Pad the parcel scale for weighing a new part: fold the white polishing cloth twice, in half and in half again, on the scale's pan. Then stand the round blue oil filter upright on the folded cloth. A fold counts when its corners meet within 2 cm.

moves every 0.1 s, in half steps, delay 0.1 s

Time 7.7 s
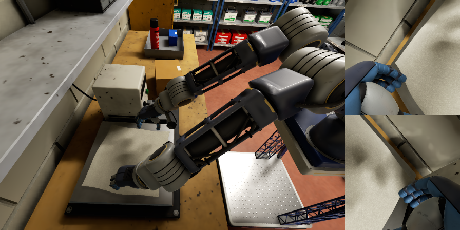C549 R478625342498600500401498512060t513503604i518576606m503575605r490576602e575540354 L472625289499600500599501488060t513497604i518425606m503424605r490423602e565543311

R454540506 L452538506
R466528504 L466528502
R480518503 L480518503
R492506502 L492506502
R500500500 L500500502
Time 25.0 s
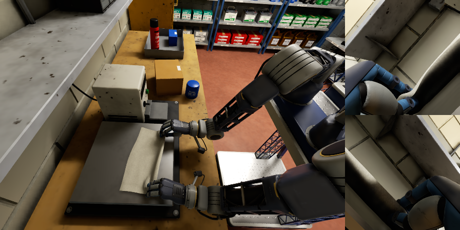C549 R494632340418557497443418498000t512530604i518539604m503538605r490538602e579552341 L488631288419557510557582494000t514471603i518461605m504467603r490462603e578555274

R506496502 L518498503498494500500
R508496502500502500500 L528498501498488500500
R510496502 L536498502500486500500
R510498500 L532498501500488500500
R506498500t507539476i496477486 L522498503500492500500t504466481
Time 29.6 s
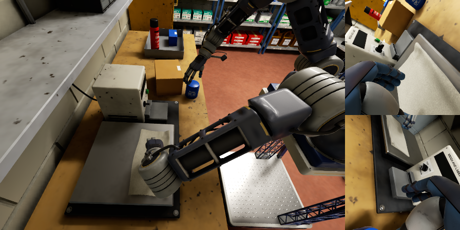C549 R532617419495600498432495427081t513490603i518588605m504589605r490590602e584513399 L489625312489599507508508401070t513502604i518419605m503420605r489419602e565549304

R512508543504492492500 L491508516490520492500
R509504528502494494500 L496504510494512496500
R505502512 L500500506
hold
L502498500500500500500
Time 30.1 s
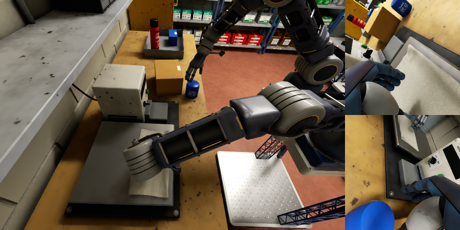C549 R534619426500600500436500423081t513490603i518588605m504589605r490590602e582515402 L488627315494600502498502400070t513502604i518419605m503420605r489419602e562556307

hold
R502498500
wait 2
R502498498 L502496498
hold
L504498498
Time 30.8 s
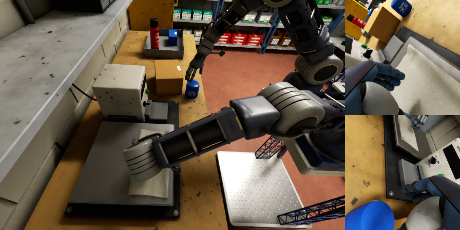C549 R534619426500600500436500424081t513490603i518588605m504589605r490590602e582515402 L488626315494600502498502400070t513502604i518419605m503420605r489419602e562557307

hold
hold
L502498500
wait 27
L502500500
L500510504500500498500
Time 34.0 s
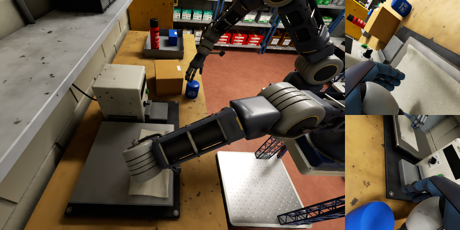C549 R534619426500600500436500424081t513490603i518588605m504589605r490590602e582515402 L488627314494600502498502400070t513502604i518419605m503420605r489419602e562557307

L498522508
L500528506500500498500
L502520502
L504504500
hold
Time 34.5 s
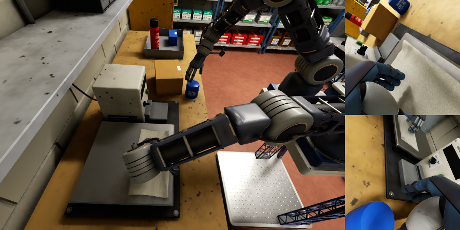C549 R533619426500600500436500424081t513490603i518588605m504589605r490590602e582515402 L487632315496600502498502400070t513502604i518419605m503420605r489419602e561562307

L502500500
L502504500
L502506500
L502506500
L502506500
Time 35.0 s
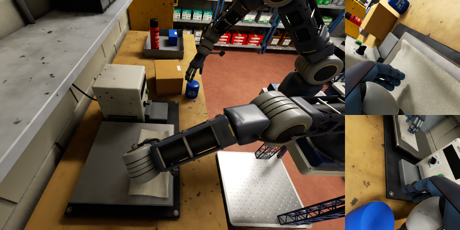C549 R534619426500600500436500424081t513490603i518588605m504589605r490590602e582515402 L487633315496600502498502400070t513502604i518419605m503420605r489419602e561564307

L502506500
L504506500
L504506500t500494500i500506500m500505500r500504500
hold
L502500500r500504500
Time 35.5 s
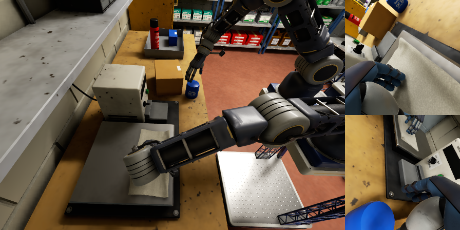C549 R534619426500600500436500424081t513490603i518588605m504589605r490590602e582515402 L487635315496600502498502400063t513499604i518423605m503423605r489422602e561565307

Lt500495500i500506500m500505500r500504500
Lt500495500i500506500m500505500r500504500
Lt500495500i500506500m500505500r500504500
L502502500t500495500i500505500m500505500r500505500
L502504500t500495500i500505500m500505500r500505500
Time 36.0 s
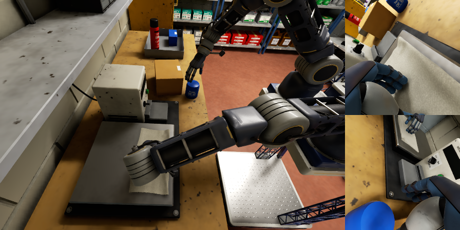C549 R534619426500600500436500424081t513490603i518588605m504589605r490590602e582515402 L487635315496600502498502400051t513494604i518431605m503430605r489428602e561565307

Lt500495500i500505500m500505500r500505500
L504506502500500500500t500495500i500505500m500505500r500505500
Lt500494500i500505500m500505500r500505500
Li500505500m500505500r500505500
Lt500495500i500505500m500505500r500505500
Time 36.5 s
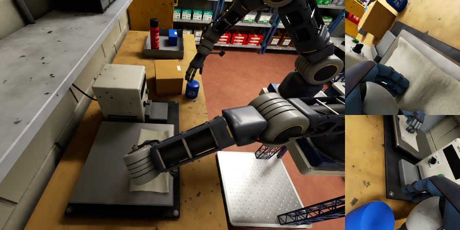C549 R534619426500600500436500424081t513490603i518588605m504589605r490590602e582515402 L487635315495600502498502400040t512490604i518438605m503437605r489435602e561565307

Lt501495500i500505500m500505500r500506500
Lt501495500i500505500m500506500r500506500
L504508500t501495500i500505500m500505500r500506500
Lt501495500i500504500m500506500r500506500
Li500504500m500506500r500506500
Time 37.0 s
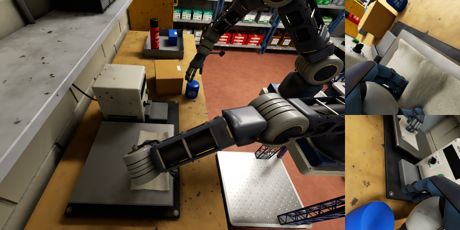C549 R534619426500600500436500424081t513490603i518588605m504589605r490590602e582515402 L487635315495600502498502400029t512486604i518445605m503444605r489444602e561565307

Lt500495500i500504500m500506500r500506500
L504506500t500501500i500504500m500506499r500506500
Lt500501500i500504500m500506499r500506500
Li500504500m500505500r500506500
L504508498i500504500m500504500r500506500
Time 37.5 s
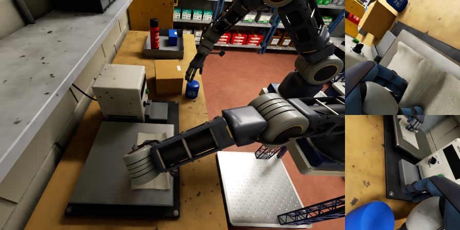C549 R534619426500600500436500424081t513490603i518588605m504589605r490590602e582515402 L487635316496600502498502400020t512484604i518451605m503453605r489453603e560565308

Li500504500m500504500r500506500
Li500504500m500505500r500506499
Li500504500r500505499
L504506498i500504500m500505500
Li500503500m500504500
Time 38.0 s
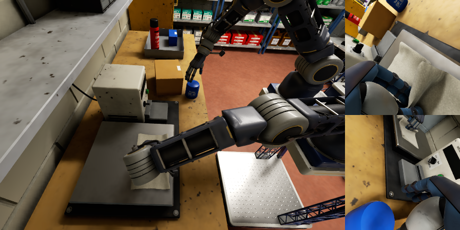C549 R534619426500600500436500424081t513490603i518588605m504589605r490590602e582515402 L487635316496600502498502400013t512484604i517458605m503459605r489461602e560565307

Li500503499
Li500503499
L504508500t501489499m500501499
Lt503474493i499510495m501505496
L504506500t505460484i498517490m501509494
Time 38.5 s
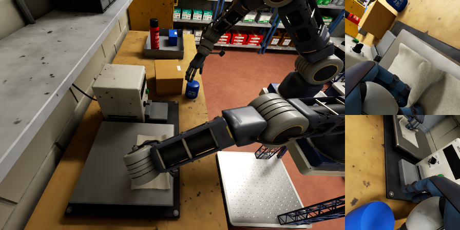C549 R534619426500600500436500424081t513490603i518588605m504589605r490590602e582515402 L487636315495600502498501400001t512477603i517463603m504463604r489461602e560565307

Lt506462480i498520488m501511493
L504506500m500512494
Lt506463480m501512493
Lt506462479i497521486
Lt506461479i497522486
hold
Lt506461478
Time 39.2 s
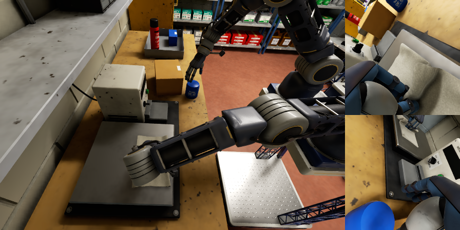C549 R534619426500600500436500424081t513490603i518588605m504589605r490590602e582515402 L487636315495600502498502400000t512474603i517463604m503463604r489461602e560565307

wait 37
L504496500
L504490500
L502476500
L502460500t507461478
L504450502
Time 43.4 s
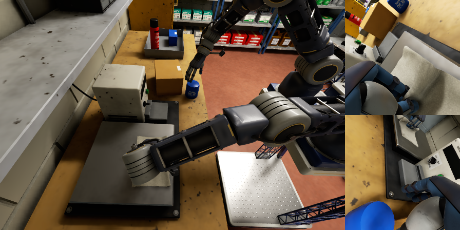C549 R533619426500600500436500424081t513490603i518588605m504589605r490590602e582515402 L487631315496600502498502400000t512474603i518463604m503463605r489461602e561562308

L504446502
L502446500
L502448500
L498452504502496500500
L492458510504490500500
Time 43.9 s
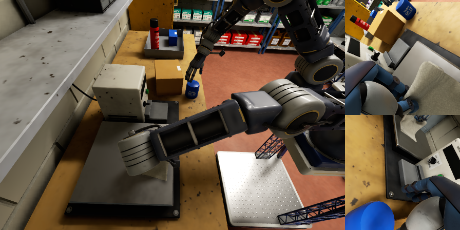C549 R534619426500600500436500424081t513490603i518588605m504589605r490590602e582515402 L487617316496600503499502400000t512474603i518462604m503463605r489461602e562555308

L481466517506480500500
L473474525506472500500
L469482529508468502500
L467484529510466502500
L467484531510466500500
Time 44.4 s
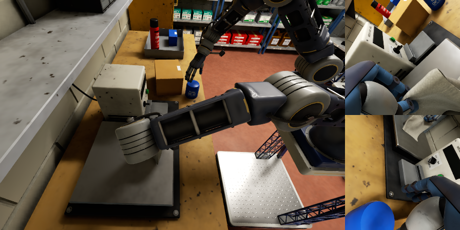C549 R534619426500600500436500424081t513490603i518588605m504589605r490590602e582515402 L479611322494599508525509404000t512474603i518462604m503463605r489461602e563551311

L467484533510466500500t507461478
L465482532510466502500
L467484531510466502500
L469484529508468502500
L471486527508472502500
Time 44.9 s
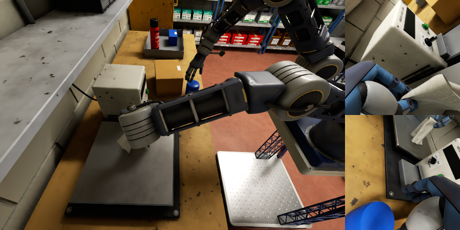C549 R534619426500600500436500424081t513490603i518588605m504589605r490590602e582515402 L469607331489598514554518418000t512472603i518462604m503463605r489461602e563548316

L479488519506478502500
L487492513504486500500e500500502
L496494506502494500500
hold
hold
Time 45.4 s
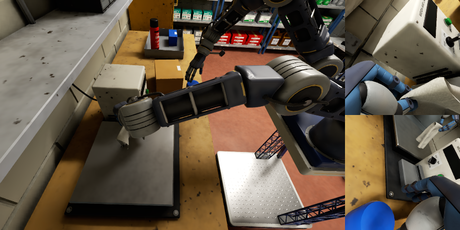C549 R534619426500600500436500424081t513490603i518588605m504589605r490590602e582515402 L465605334487598516563521425000t512471603i518461604m503463605r489461602e563547317

hold
hold
L502498500
hold
hold
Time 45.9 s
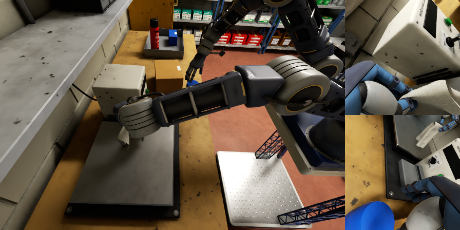C549 R534619426500600500436500424081t513490603i518588605m504589605r490590602e582515402 L465605335487598516563521425000t512471603i518461604m503463605r489461602e563547317

hold
hold
hold
hold
hold
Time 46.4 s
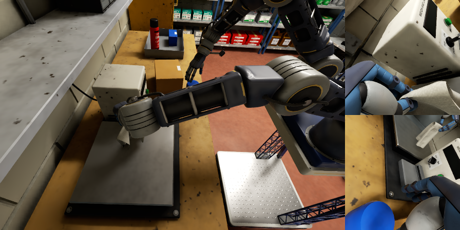C549 R534619426500600500436500424081t513490603i518588605m504589605r490590602e582515402 L465605335487598516563521425000t512471603i518461604m503463605r489461602e563547317

hold
hold
hold
hold
hold
hold
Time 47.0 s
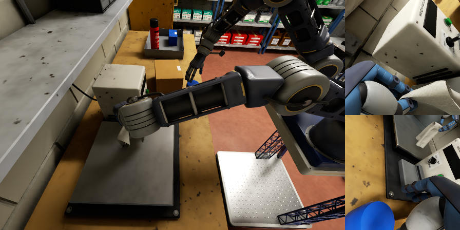C549 R534619426500600500436500424081t513490603i518588605m504589605r490590602e582515402 L465605335487598516563521425000t512471603i518461604m503463605r489461602e563547317

hold
hold
hold
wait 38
L506504494504500504500
L511514486508500506500
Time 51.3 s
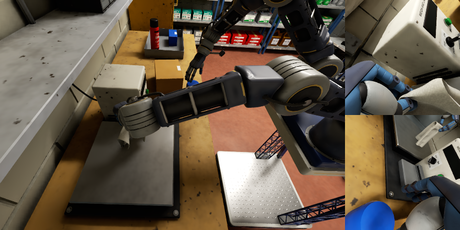C549 R533619426500600500436500424081t513490603i518588605m504589605r490590602e582515402 L465606334486597518562522425000t512471603i518461604m503463605r489461602e563547316

L517526475514500511500
L524536463517500517500
L528544457521498519500
R502498498 L528546457523500519500
L528544457523500521500
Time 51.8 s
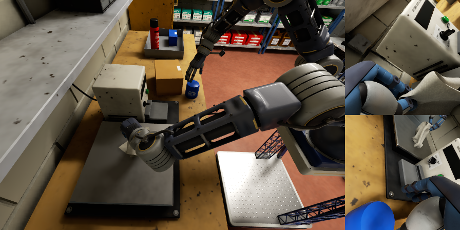C549 R534619426500600500436500424081t513490603i518588605m504589605r490590602e582515402 L470616325472590534558544431000t512471603i518461604m503463605r489461602e566547302

L528538455523500521500
R502498500 L528534455521500517500i496524485
L528530457521500517500
L528528459521500517500
L528528457519500517500t506464478
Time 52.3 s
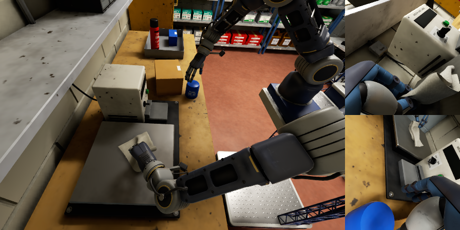C549 R533619426500600500436500424081t513490603i518588605m504589605r490590602e582515402 L477626314457575551549566443000t512471603i518461605m503463605r489461602e570558285

L526526459517500517500
L524524463517500515500
L519518473514500511500
L513510483508500506500
L506502492
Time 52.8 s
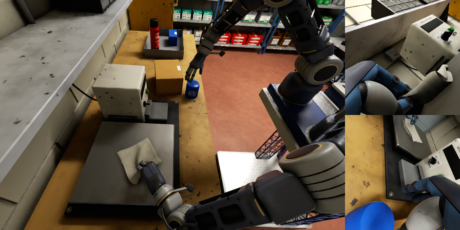C549 R533619426500600500436500424081t513490603i518588605m504589605r490590602e582515402 L482631305449562560540578453000t512470603i518461605m503463605r489461602e573569277

hold
hold
hold
hold
L502498502
hold
L502498502
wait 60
L502490502498502498500
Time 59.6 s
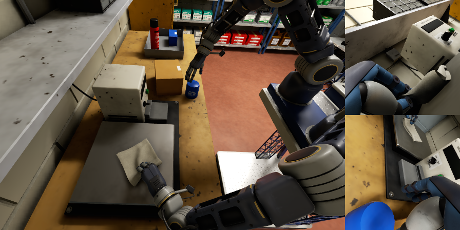C549 R533619426500600500436500424081t513490603i518588605m504589605r490590602e582515402 L482631305449562560540578453000t512470603i518460605m503463605r489461602e573569277

L500482506494502496500
L496468510486504489500
L491456514481506485500
L489448518477506483500e495436532
L489448522475504481500e494436538
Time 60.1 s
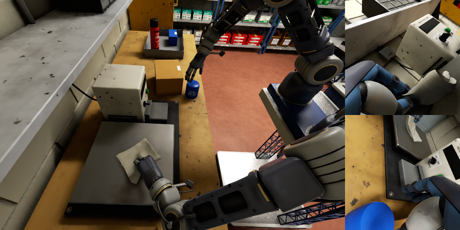C549 R533619426500600500436500424081t513490603i518588605m504589605r490590602e582515402 L480623308459575552546566441000t512470603i518460605m503462605r489461602e571557283

L487450521475502481500
L487456523479502483500
L489466518485502487500
L494478510490500492500
L498488506494500498500
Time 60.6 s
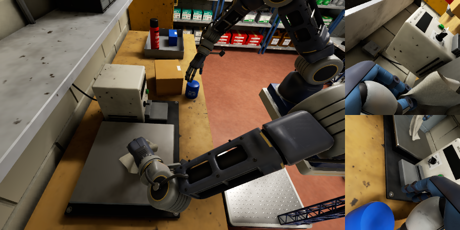C549 R533619426500600500436500423081t513490603i518588605m504589605r490590602e582515402 L477614312471588539553548430000t512470603i518460605m503462605r489461602e570546293

hold
hold
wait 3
L504500498
hold
hold
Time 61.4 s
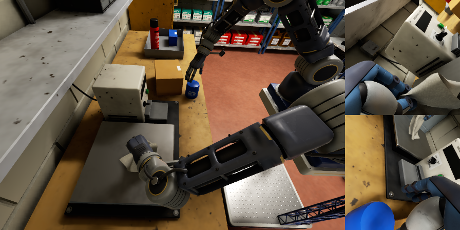C549 R533619426500600500436500424081t513490603i518588605m504589605r490590602e582515402 L477614313471588538553547430000t512470603i518460605m503462605r489461602e570545293

hold
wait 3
L506502494504500502500
L511508488510498506500
L517518481516496511500
L521524473521494517500
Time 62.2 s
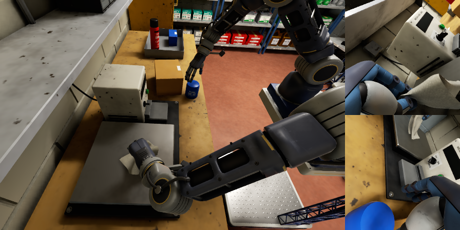C549 R533619426500600500436500424081t513490603i518588605m504589605r490590602e582515402 L478616310467584543551554434000t512470603i518460605m503462605r489461602e571547289

L523532467525494519500
L526536463525492519500
L528540461523490521500
L528544461521490519500
L526542463515490515500
